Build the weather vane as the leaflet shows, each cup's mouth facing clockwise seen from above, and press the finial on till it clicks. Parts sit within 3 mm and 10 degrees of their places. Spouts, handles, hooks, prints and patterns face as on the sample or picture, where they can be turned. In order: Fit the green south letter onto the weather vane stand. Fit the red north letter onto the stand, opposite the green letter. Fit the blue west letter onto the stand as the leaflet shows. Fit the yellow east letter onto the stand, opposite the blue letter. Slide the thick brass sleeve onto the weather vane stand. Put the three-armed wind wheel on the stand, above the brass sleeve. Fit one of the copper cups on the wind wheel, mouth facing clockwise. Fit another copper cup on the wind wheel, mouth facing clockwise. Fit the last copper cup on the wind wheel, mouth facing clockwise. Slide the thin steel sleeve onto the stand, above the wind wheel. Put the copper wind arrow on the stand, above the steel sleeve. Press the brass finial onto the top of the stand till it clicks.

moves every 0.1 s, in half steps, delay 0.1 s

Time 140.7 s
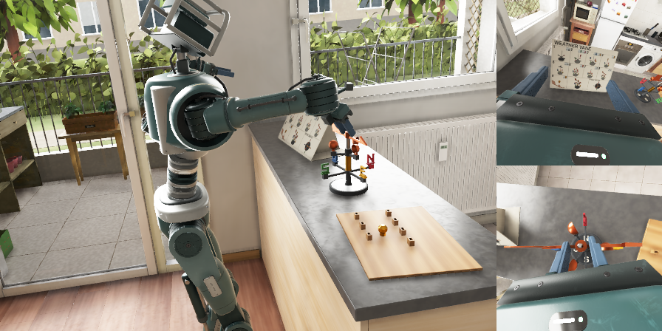C519 R577602600549582529550501413035e540549510 L480558734595528515515501401110e393600690

R475460480
R469452469e483472465
R481470438500504500500e475484444
R495498411500508500504e466500422
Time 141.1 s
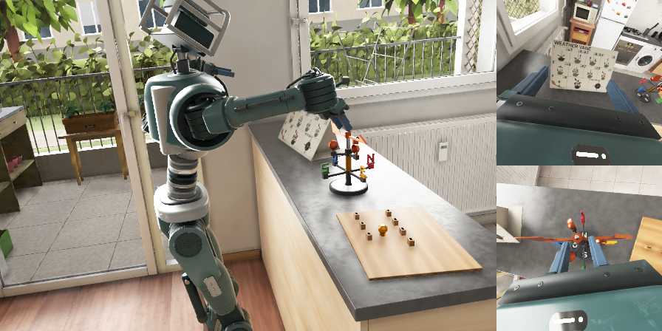C519 R573595596549582530550502413035e537546505 L480558734595528515515501401110e393600690

R506524396499508501500
R509534396500508500500
R509542399500508500500
R508544401499508501500
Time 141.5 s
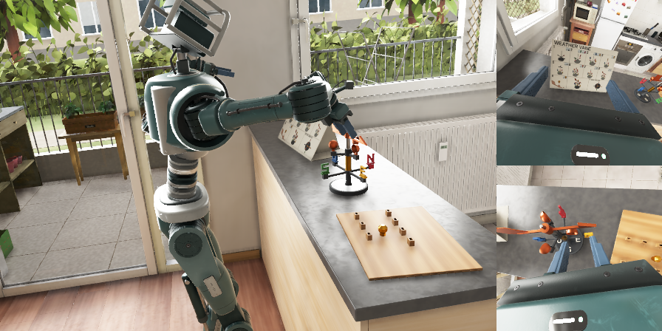C519 R573597576551582527545501410039e529549487 L480558734595528515515501401110e393600690

R509546402499510501500
R509546402500510500500e443524441
R509546405500508500500e438520443
R509546405500508500500
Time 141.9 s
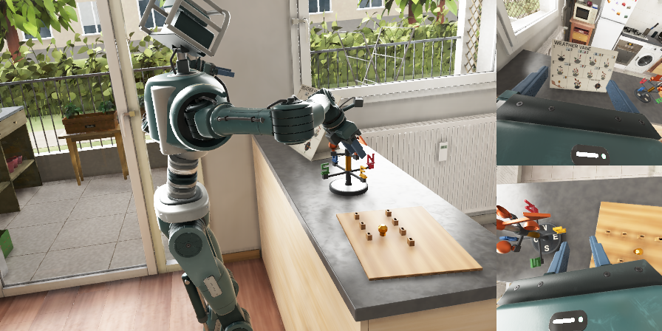C519 R575607555553582523538501408039e518555473 L480558734595528515515501401110e393600690

R508548406500508500500
R508548409499508499500
R508546412499508499500
R508546415499508501500
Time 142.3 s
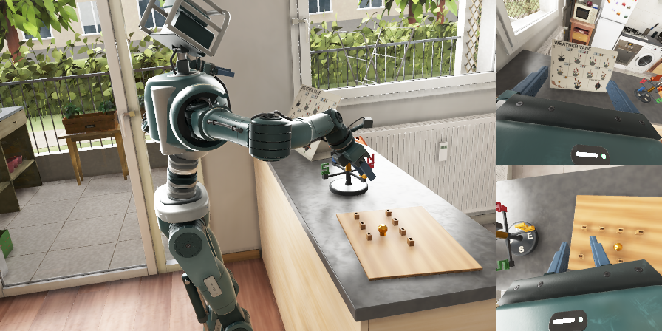C519 R577617534554582520533501406039e504560463 L480558734595528515515501401110e393600690

R508548418499508501500
R507550422500508500500
R506550432500506500500
R505546445500504500500
